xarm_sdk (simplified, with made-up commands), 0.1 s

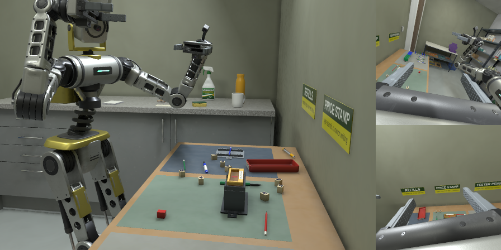R 395 -296 1384, 95 30 -7, 30 -94 13, 110. L 443 124 1288, 11 -99 -7, -99 -12 12, 110. Base. Camera 1017 -1157 1262, -41 89 -20, 91 42 0
right.set_servo_cartesian([395.4, -296.1, 1383.5, 117.6, -81.8, 79.8])
right.set_gripper_position(850)
left.set_servo_cartesian([442.8, 123.5, 1288.3, 120.9, -82.2, -24.4])
left.set_gripper_position(850)
base.move(0.0, 0.0, 0.0)

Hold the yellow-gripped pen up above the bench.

right.set_servo_cartesian([399.9, -295.9, 1382.3, 119.1, -81.7, 78.4])
left.set_servo_cartesian([446.4, 123.9, 1286.7, 120.1, -82.0, -23.7])
base.move(12.6, -0.4, -1.7)
